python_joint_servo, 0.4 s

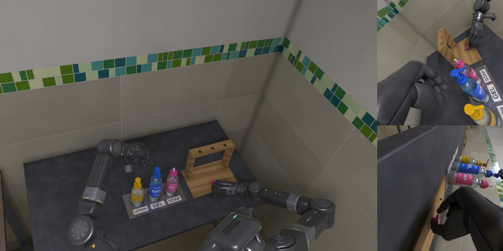R joints 46 71 -77 97 -22 11 20, 501 -311 27, 82 -1 -57, 1 100 0, 11, tips 15 29 125, 16 66 126, 6 44 74, -10 41 66, -21 39 59. L joints 81 24 -60 63 100 -74 -44, 587 62 261, 6 -15 -99, -20 97 -16, 3, tips 15 -38 124, 24 -56 125, 6 -56 125, -10 -40 66, -22 -39 60. Torso joints 352. Base. Camera -199 357 1382, 60 -37 -71, -40 -91 13
right.servo_j([0.803, 1.233, -1.351, 1.691, -0.384, 0.198, 0.349])
right.gripper.move(0.011)
right.move_thumb(0.015, 0.029, 0.125)
right.move_index(0.016, 0.066, 0.126)
right.move_middle(0.006, 0.044, 0.074)
right.move_ring(-0.010, 0.041, 0.066)
right.move_little(-0.021, 0.039, 0.059)
left.servo_j([1.419, 0.420, -1.039, 1.107, 1.751, -1.294, -0.773])
left.gripper.move(0.003)
left.move_thumb(0.015, -0.038, 0.124)
left.move_index(0.024, -0.056, 0.125)
left.move_middle(0.006, -0.056, 0.125)
left.move_ring(-0.010, -0.040, 0.066)
left.move_little(-0.022, -0.039, 0.060)
torso.move(0.352)
base.move(0.000, 0.000, 0.000)

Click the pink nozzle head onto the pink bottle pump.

right.servo_j([0.803, 1.234, -1.351, 1.692, -0.384, 0.197, 0.349])
right.gripper.move(0.000)
right.move_thumb(0.015, 0.039, 0.125)
right.move_index(0.017, 0.054, 0.126)
right.move_little(-0.021, 0.039, 0.060)
left.servo_j([1.419, 0.419, -1.039, 1.106, 1.751, -1.294, -0.773])
left.move_thumb(0.015, -0.038, 0.125)
left.move_index(0.024, -0.055, 0.126)
left.move_ring(-0.010, -0.040, 0.067)
left.move_little(-0.021, -0.039, 0.060)
